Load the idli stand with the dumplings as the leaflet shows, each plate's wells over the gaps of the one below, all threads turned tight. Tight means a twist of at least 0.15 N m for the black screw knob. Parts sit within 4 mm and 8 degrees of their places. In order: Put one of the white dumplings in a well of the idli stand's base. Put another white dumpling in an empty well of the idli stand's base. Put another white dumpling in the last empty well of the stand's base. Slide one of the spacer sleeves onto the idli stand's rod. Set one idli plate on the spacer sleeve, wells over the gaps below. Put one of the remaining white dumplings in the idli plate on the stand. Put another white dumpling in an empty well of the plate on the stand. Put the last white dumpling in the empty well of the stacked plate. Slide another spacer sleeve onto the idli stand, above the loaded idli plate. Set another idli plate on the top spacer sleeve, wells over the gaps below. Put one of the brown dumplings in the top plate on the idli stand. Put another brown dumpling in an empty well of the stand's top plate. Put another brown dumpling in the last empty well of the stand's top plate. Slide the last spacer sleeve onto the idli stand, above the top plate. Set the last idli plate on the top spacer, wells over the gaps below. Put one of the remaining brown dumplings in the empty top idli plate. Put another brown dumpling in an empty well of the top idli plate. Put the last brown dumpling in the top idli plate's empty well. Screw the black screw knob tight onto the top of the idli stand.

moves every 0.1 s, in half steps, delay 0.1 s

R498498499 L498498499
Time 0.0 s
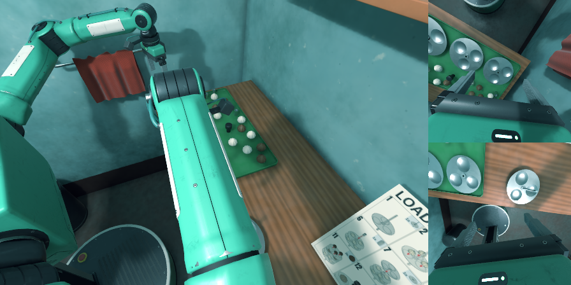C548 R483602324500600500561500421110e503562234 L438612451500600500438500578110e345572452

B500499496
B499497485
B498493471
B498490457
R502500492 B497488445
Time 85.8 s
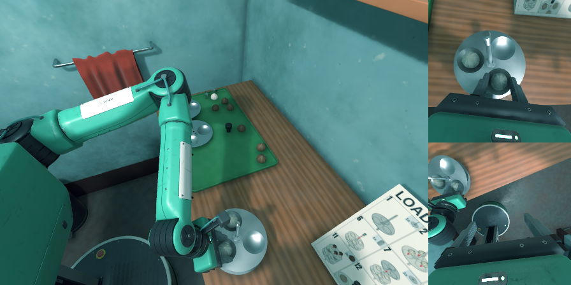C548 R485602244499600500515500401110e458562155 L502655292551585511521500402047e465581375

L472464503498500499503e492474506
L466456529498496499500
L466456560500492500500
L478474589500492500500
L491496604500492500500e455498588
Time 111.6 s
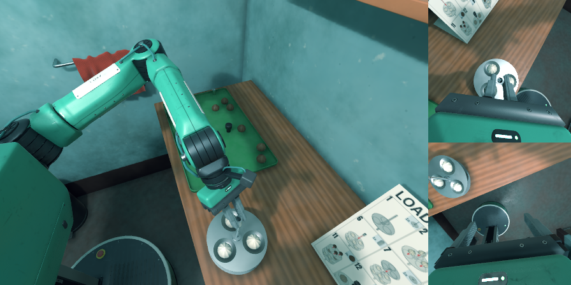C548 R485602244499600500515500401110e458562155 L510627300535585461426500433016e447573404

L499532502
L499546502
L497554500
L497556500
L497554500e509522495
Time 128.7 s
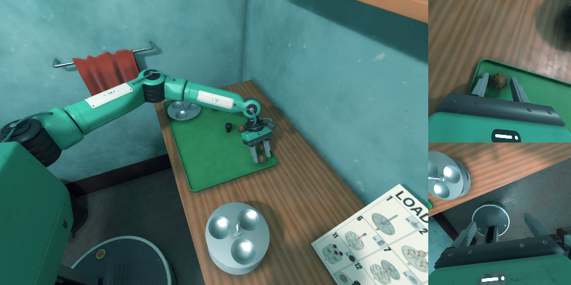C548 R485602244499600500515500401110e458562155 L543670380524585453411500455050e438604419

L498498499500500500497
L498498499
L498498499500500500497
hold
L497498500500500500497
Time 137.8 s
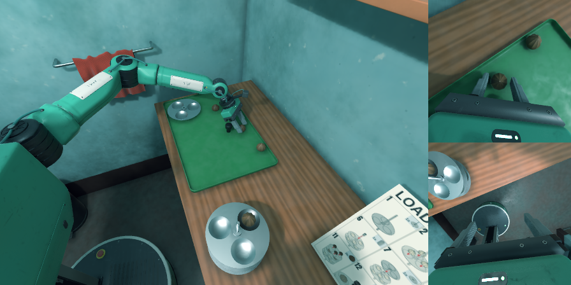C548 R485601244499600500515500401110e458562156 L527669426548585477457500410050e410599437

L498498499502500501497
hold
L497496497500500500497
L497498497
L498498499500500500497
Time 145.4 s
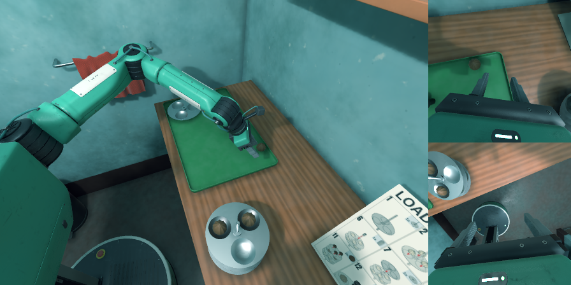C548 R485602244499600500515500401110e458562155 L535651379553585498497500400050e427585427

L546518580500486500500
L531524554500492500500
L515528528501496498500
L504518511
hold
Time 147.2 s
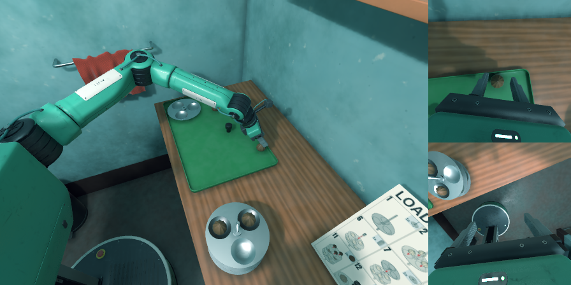C548 R485602244499600500515500401110e458562155 L546660397553585504507500400050e430589425

L497536500
L497532500
L498526499
L498518499
L498508499
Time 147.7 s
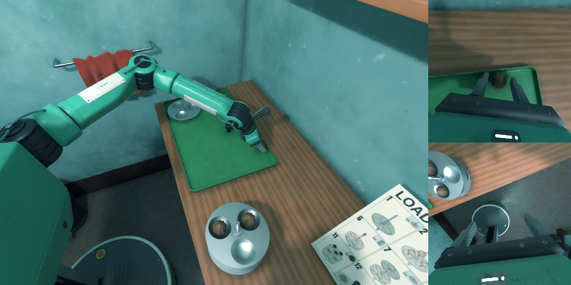C548 R485602244499600500515500401110e458562155 L546669397553585504507500400050e431594424

hold
hold
L498498499500500500497
hold
hold
L497496500500500500497
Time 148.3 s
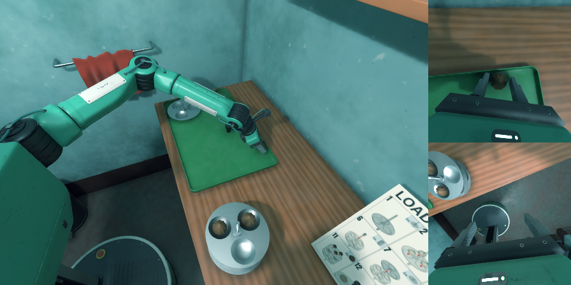C548 R485602244499600500515500401110e458562155 L546670397553585504507500400047e432594424

hold
L498496499500500500497
L498498499
L498498499500500500497
hold
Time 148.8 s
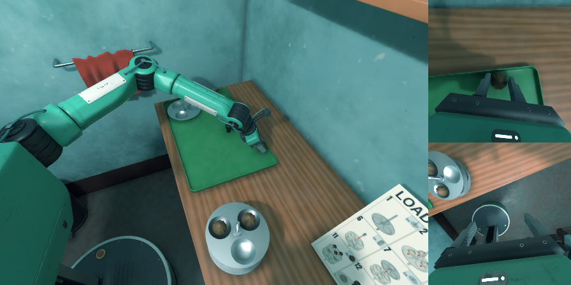C548 R485602244499600500515500401110e458562155 L546670397553585504507500400040e432594424

hold
L498498499500500500497
hold
L498486499e503492497
L497466500501500498497e501482498
L496442492501504498500e496478502
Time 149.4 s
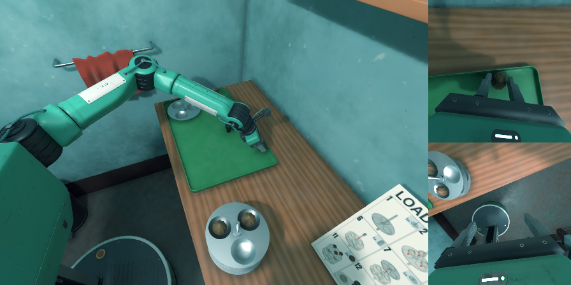C548 R485602244499600500515500401110e458562155 L546669397552585504507500400037e432593424

L492422478500512500500e492474504
L487418456500518500497e494468501
L481428432500520500500
L475442417500522500500
L473450410500522500500
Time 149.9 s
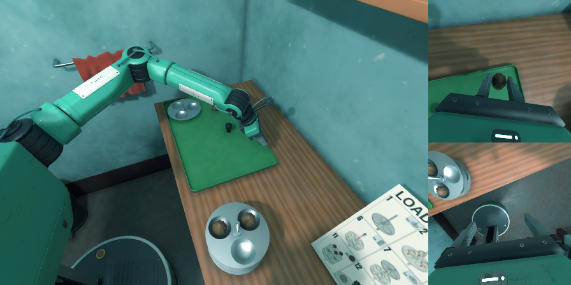C548 R485601244499600500515500401110e458562155 L543651388553585498496500400035e429585425

L475452409499522502497
L473452407499522502500
L473452407500522500500e514474483
L473452407500522500500e517472480
L473452410500522500500e521478478
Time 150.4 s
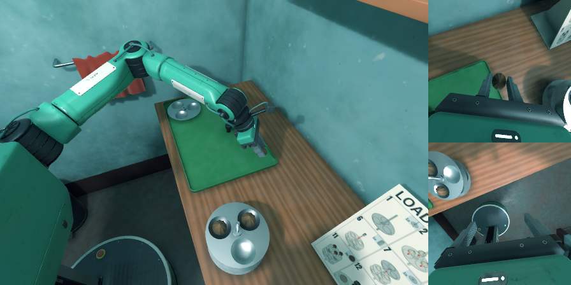C548 R485602244499600500515500401110e458562155 L536638363551585487475500403033e431579423

L472452409498522499500e521480478
L472454409498520499500e525480474
L472454409499522502500e524476471
L472452409499522502500
L473450407500522500500
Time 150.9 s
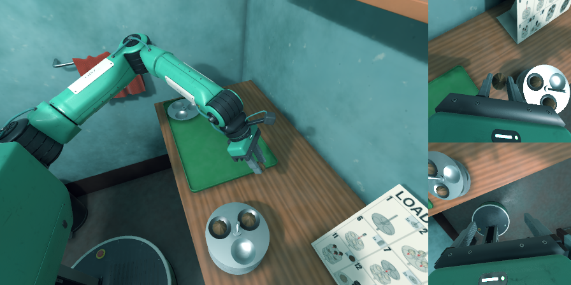C548 R485602244499600500515500401110e458562155 L529625338548585477456500410033e436573417

L472452409500522500500
L472452409500522500500
L472458409500522500500
L470466405500524500500e533484454
L470484405498530499500e533492454
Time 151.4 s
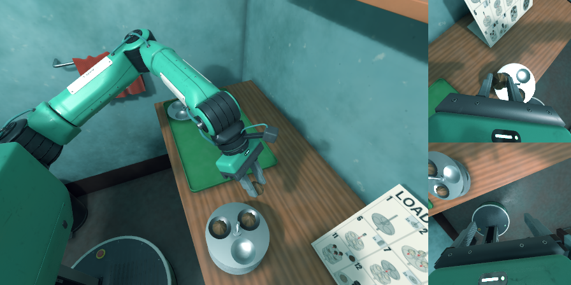C548 R485602244499600500515500401110e458562156 L522613313542585468439500421033e443566406

L471506410498534499500
L473534423499534502500
L479562441499534502500
L484582460498530499500
L488590480498526499500
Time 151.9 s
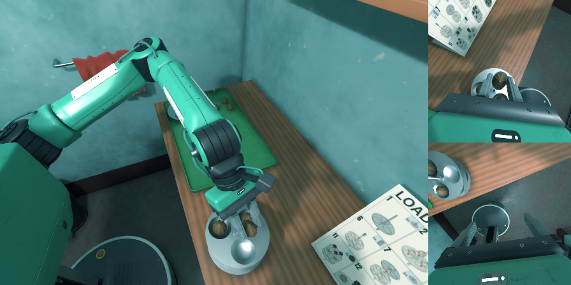C548 R485602244499600500515500401110e458562156 L515619290530585457418500443033e452570396

L492578491500518500500
L496558499
L497534500e505514497
hold
L496500502
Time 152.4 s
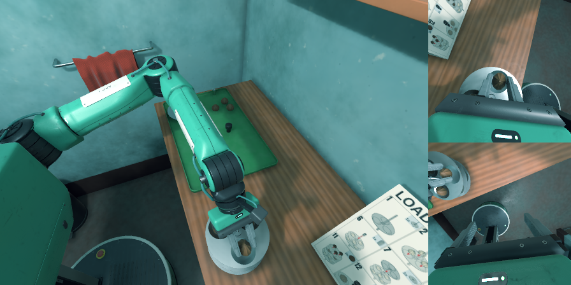C548 R485602244499600500515500401110e458562155 L514637287524585453411500455033e456581395

hold
hold
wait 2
L497498503
hold
L497498503
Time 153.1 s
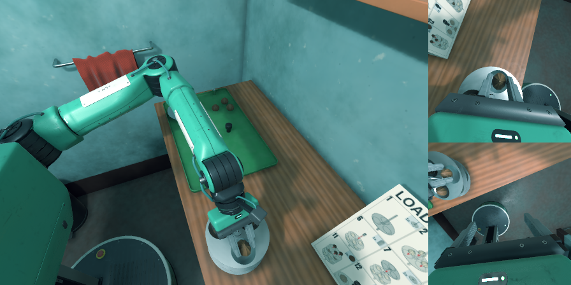C548 R485602244499600500515500401110e458562155 L513637287524585453411500455033e456581395

hold
hold
L498512499
L498528499
L497532500
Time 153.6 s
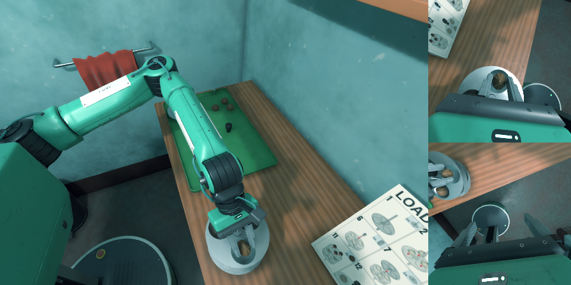C548 R485602244499600500515500401110e458562155 L513640287524585453411500455033e456581396

L497524500498500499504
L497512500
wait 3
L499498502500500500497
L499498502500500500509
hold
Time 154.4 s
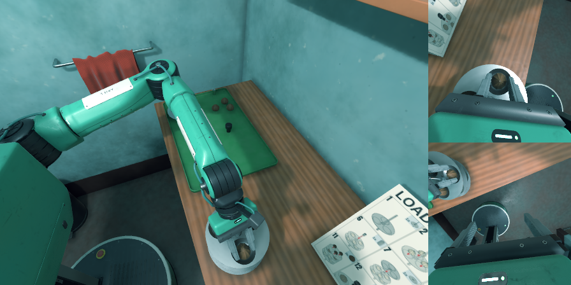C548 R485602244499600500515500401110e458562155 L513644287524585453411500455037e456584396

hold
L497498500500500500510
L497498500500500500503
hold
L499498502500500500507
hold
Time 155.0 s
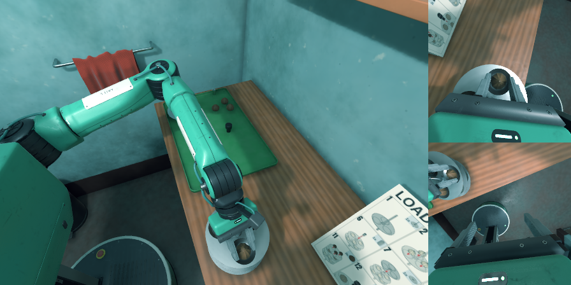C548 R485602244499600500515500401110e458562155 L513644287524585453411500455040e457584395

hold
L495486503
L494466508
L492440516500494500500
L490418528500482500500
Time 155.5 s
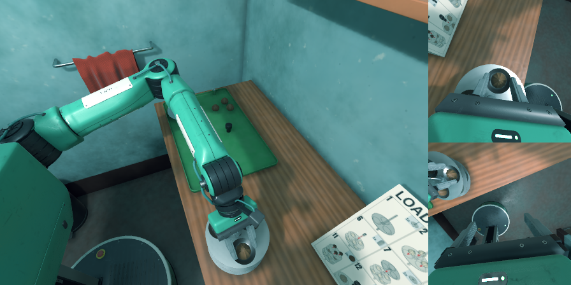C548 R485602244499600500515500401110e458562155 L513641288524585453411500455047e456583396

L490412541500472500497e469438521
L489422554500464500500e462444530
L491440568500462500497e456456537
L492460579500464500500
L491478592500464500497
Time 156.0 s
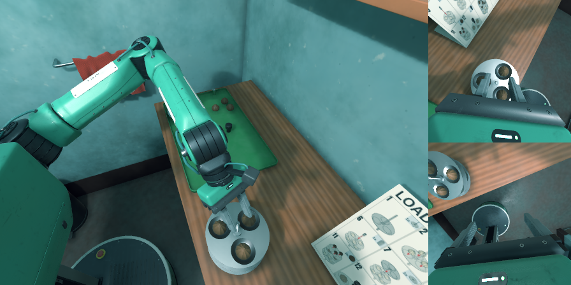C548 R485602244499600500515500401110e458562155 L511621300536585461426500432041e446569404

L491496602500464500500
L491510607502464501497
L492518610502464501500e444508552
L492520610500466500497e442508548
L492520610501468498500
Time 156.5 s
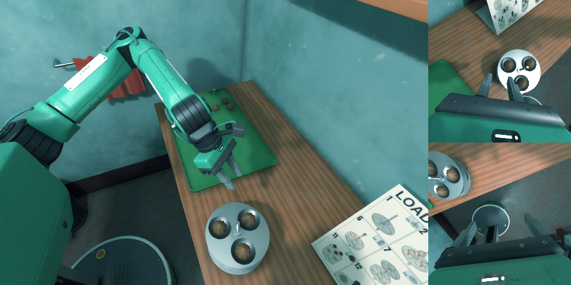C548 R485602244499600500515500401110e458562155 L509621328547585475453499412035e431568419

L492520610501466498500
L490522609502466501500
L490520609502466501500e448520535
L491520607500466500500e449520530
L490520609500466500497e449522527
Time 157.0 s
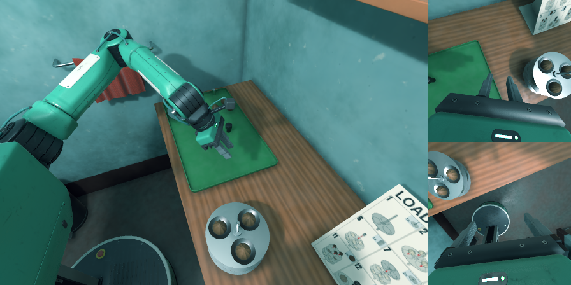C548 R485602244499600500515500401110e458562155 L508627358552585491483500401032e414574431

L490520609502466501500e450520526
L490520609502466501500
L490520609500466500500
L489520610501466498500
L490518609503466500500e467514512
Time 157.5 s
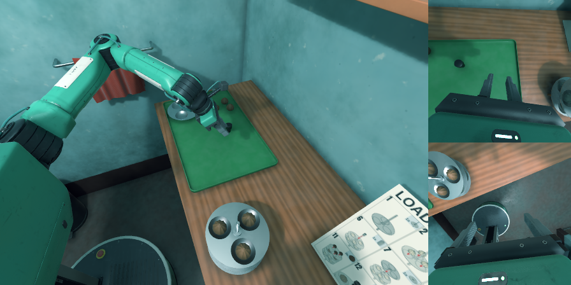C548 R485602244499600500515500401110e458562155 L506633389552585507515499401029e400581438

L489520608502466501500
L489520608500466500500
L489520608500466500500
L489518608501466498500
L486518608503466500500e487506503
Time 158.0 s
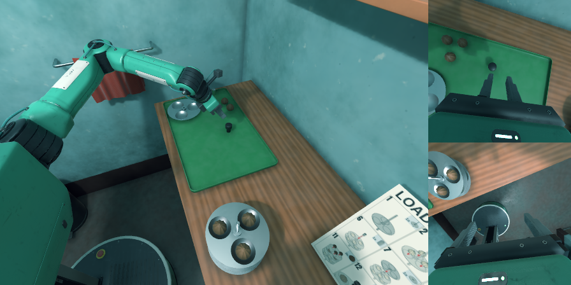C548 R485602244499600500515500401110e458562155 L503639419547585523546499411029e390586442

L486518608502466501500
L487518606500466500500
L487520606500466500500
L487518606503466500500
L487518606503466500500e515496497
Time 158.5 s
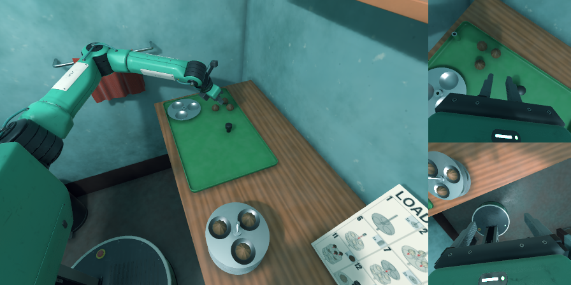C548 R485601244499600500515500401110e458562156 L500645449537585537572499430029e387589443

L487518606501466498500
L487516606500466500500
L485520605502466501500
L487518603503466500500
L488518602501466498500
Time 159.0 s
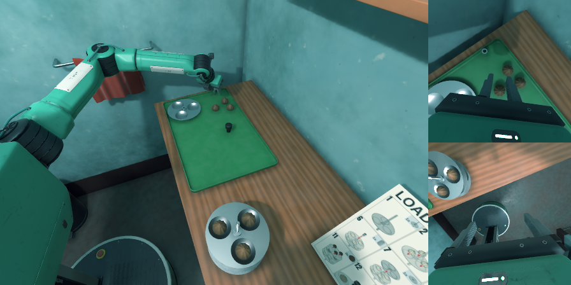C548 R485601244499600500515500401110e458562155 L497651479523585547590500457029e392589442

L488516599501468498500
L490520578503474500500
L494526545502484501500e543506486
L497522516
L499508502
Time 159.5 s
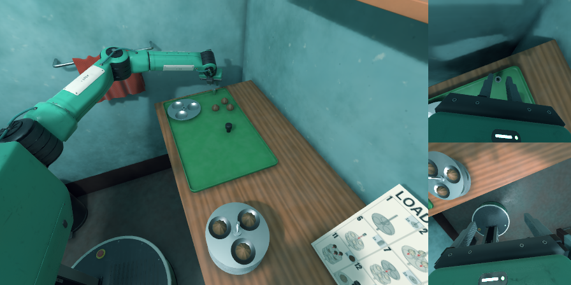C548 R485601244499600500515500401110e458562155 L494658502510585552598500481029e403592439

L500500497501500498500
hold
L498496496
hold
hold
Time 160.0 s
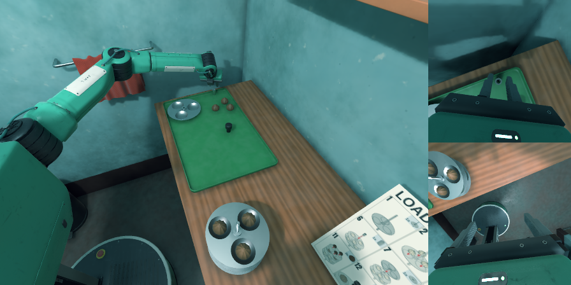C548 R485602244499600500515500401110e458562155 L494659502510585552598500482029e404592439

hold
hold
L499496494
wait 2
L498496499
hold
L500498497
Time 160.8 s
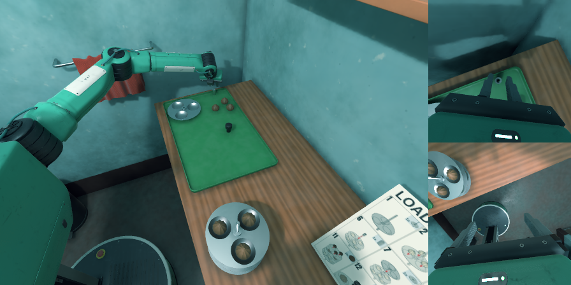C548 R485601244499600500515500401110e458562155 L494659502510585552598500482029e404592439

L498510499
L498524499
L497530497
L497530497
L498526499
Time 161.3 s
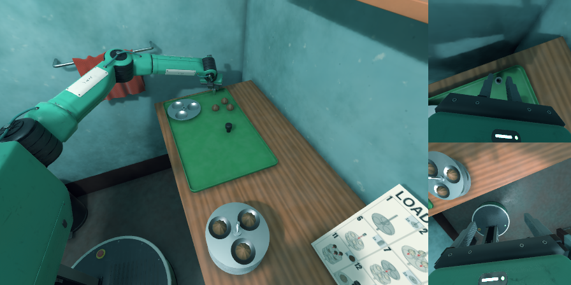C548 R485602244499600500515500401110e458562155 L494665502510585552598500482029e405594439

L497522497
L497510497
hold
hold
L500496497500500500483
hold
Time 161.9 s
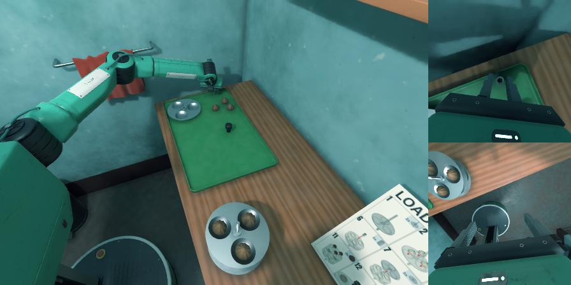C548 R485601244499600500515500401110e458562155 L494669502510585552598500482029e406596438

hold
hold
L497486497
L497464497500500500493
L500440487500508500504
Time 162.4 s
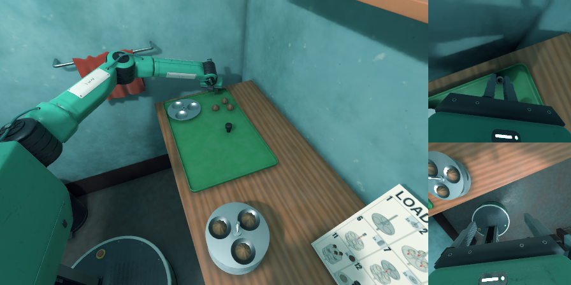C548 R485602244499600500515500401110e458562155 L494668502510585552598500482017e406595438

L504424470500520500500
L506430445500530500500
L508448418500534500500
L509466401500534500500e457486508
L510474391498534499500
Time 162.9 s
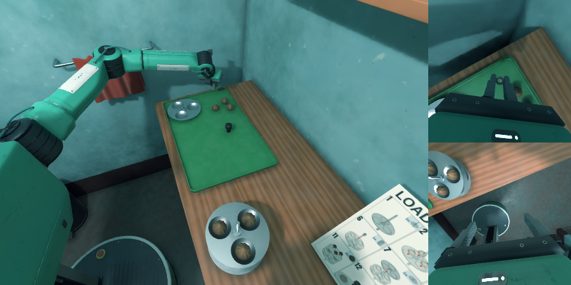C548 R485601244499600500515500401110e458562155 L496653491520585549593500462017e395591441

L510478388498534499500
L508480387500534500500
L510478388500536500500
L510478388499536502500
L508478387497534500500e498488499
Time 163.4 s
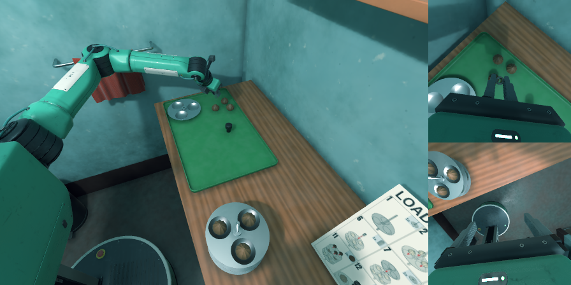C548 R485601244499600500515500401110e458562156 L499647461535584541576500435017e386590443

L508480387497534500500
L508478387500534500500
L508478387500534500500
L508480387500534500500
L507480389497534500500
